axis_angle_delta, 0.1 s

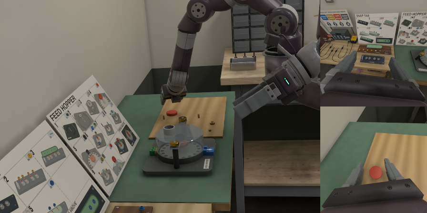R 399 -539 75, 4 -77 -64, -100 -5 0, 61. L 400 348 339, 85 -14 -50, -29 -93 -23, 94. Base. Camera 699 1215 678, -13 -93 -33, -98 17 -10

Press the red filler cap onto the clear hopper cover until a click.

right position: 0.0 0.1 0.0; rotation: 0.83 -0.56 0.04 0.1
left position: 0.0 0.0 0.0
base: 0.0 0.0 0.0
